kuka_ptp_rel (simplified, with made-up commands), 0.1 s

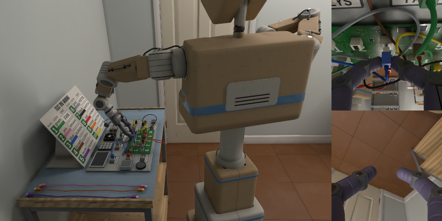R joints 111 43 -112 136 -72 -5 76, 322 -254 231, 17 4 -98, -26 97 0, 26, tips 0 -21 146, 0 21 147. L joints 74 45 -126 46 -50 58 -95, 344 404 58, -19 -57 -80, 96 -27 -3, 5, tips 0 11 145, 0 -11 146. Torso joints 659. Base. Camera -842 430 772, 88 -16 -45, -20 -98 -5

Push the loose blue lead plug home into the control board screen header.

R: GRIP(25.8)
L: PTP_REL {A1 -0.10, A2 0.62, A3 0.93, A4 0.98, A5 -0.18, A6 -1.30, A7 0.21}
L: GRIP(0.0)
